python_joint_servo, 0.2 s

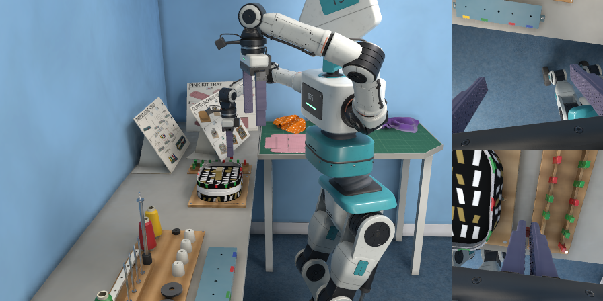R joints 101 75 -110 117 89 -81 57, 381 -357 107, 0 0 -100, -28 -96 0, 7. L joints 150 43 -124 76 -53 111 -153, 430 329 463, 0 0 -100, 0 -100 0, 128. Torso joints 377. Base. Camera 705 1496 790, -15 -93 -34, -98 18 -4
right.servo_j([1.764, 1.315, -1.912, 2.041, 1.546, -1.414, 1.003])
right.gripper.move(0.007)
left.servo_j([2.620, 0.753, -2.160, 1.329, -0.923, 1.940, -2.667])
left.gripper.move(0.128)
torso.move(0.377)
base.move(0.000, 0.000, 0.000)

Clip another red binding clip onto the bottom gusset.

right.servo_j([1.824, 1.169, -1.917, 1.962, 1.620, -1.432, 1.057])
right.gripper.move(0.000)
left.servo_j([2.622, 0.751, -2.159, 1.327, -0.922, 1.942, -2.667])
torso.move(0.376)
